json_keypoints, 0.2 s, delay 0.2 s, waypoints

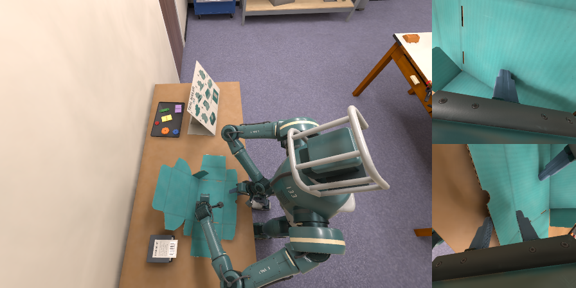R 302 -21 39, 60 1 -80, 80 0 60, 45. L 468 24 16, 7 -48 -87, 1 88 -48, 0. Base. Camera 359 248 1135, 6 -46 -88, -100 -7 -3
{"right": {"points": [230.0, -22.5, 134.6, 276.0, -21.3, 19.0, 328.2, -21.5, 58.3]}, "left": {"points": [459.5, 81.1, 120.5, 468.2, 32.3, 10.7, 468.0, 14.8, 20.4]}, "base": [0.0, 0.0, 0.000]}

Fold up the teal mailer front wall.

{"right": {"points": [278.0, -37.4, 176.1, 315.8, -35.0, 59.7, 357.8, -35.4, 83.3]}, "left": {"points": [456.7, 79.8, 108.8, 463.5, 32.3, -1.6, 463.4, 14.7, 7.7]}, "base": [0.4, -0.2, 0.000]}
